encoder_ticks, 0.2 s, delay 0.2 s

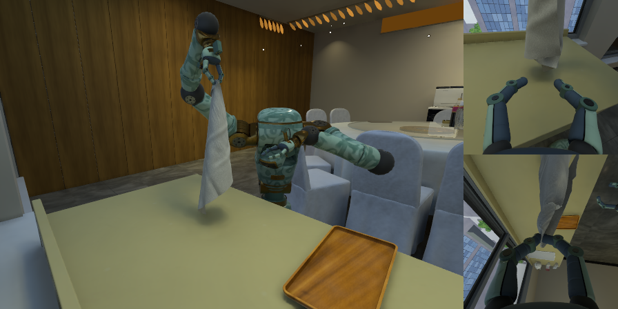R joints 154 44 -97 69 113 -107 -104, 420 -231 1190, 40 15 -90, -67 71 -19, 0, tips 0 -3 95, 0 5 93. L joints 81 35 -64 139 -133 52 -47, 348 -79 969, 40 -86 -30, -91 -42 0, 30, tips 0 21 96, 0 -20 97. Torso joints 232. Camera 1083 -163 1152, -97 -4 -24, -3 100 -1
3801,2545,949,2830,3338,826,860,0,0,-3,95,0,5,93,2970,2452,1318,3625,532,2635,1512,30,0,21,96,0,-20,97,232

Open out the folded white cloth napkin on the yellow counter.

3838,2529,897,2871,3296,836,1183,0,0,29,60,0,-31,47,2968,2452,1317,3624,530,2633,1511,30,0,21,96,0,-20,97,234
